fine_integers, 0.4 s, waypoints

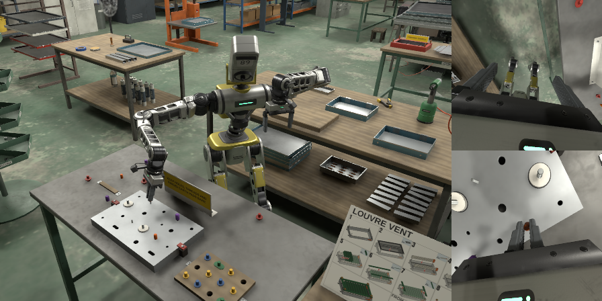R 401 -558 74, 4 -25 -97, -99 -16 0, 12. L 402 34 312, 0 0 -100, 0 -100 0, 110. Base. Camera 1734 -683 1051, -82 29 -50, 33 94 0
40111,-55813,7394,22561,-19136,2972,1194,40193,3449,31186,31413,-1,13,11000,0,0,0

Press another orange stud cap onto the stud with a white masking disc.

40066,-55793,6474,22554,-19145,2985,0,40216,3441,31176,31414,-1,14,11000,0,1,-3
